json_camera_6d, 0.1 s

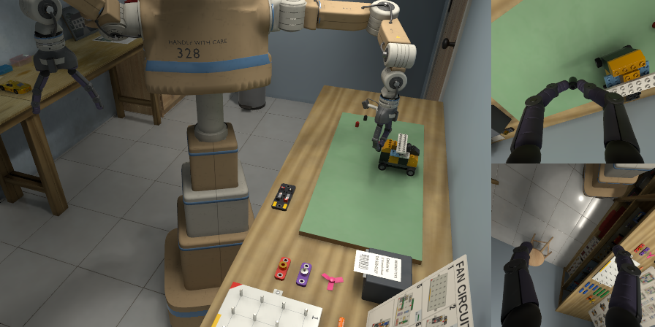R -434 -140 1008, 0 82 57, 99 -9 13, 126, tips 0 -74 146, 0 74 147. L 448 -62 1380, 0 83 56, 67 -41 61, 10, tips 0 13 146, 0 -13 146. Base. Camera 892, 0 -82 -57
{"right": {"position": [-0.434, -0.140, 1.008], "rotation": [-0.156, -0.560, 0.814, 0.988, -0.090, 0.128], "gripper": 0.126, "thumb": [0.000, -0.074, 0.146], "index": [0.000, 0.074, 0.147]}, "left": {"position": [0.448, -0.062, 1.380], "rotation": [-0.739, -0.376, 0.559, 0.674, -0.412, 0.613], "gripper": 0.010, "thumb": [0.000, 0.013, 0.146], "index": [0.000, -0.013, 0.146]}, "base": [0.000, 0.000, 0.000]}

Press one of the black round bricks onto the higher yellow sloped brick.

{"right": {"position": [-0.433, -0.140, 1.008], "rotation": [-0.156, -0.558, 0.815, 0.988, -0.089, 0.128], "gripper": 0.126, "thumb": [0.000, -0.074, 0.146], "index": [0.000, 0.074, 0.147]}, "left": {"position": [0.486, -0.086, 1.411], "rotation": [-0.869, -0.275, 0.411, 0.494, -0.485, 0.721], "gripper": 0.000, "thumb": [0.000, 0.000, 0.141], "index": [0.000, 0.005, 0.138]}, "base": [0.000, 0.000, 0.000]}
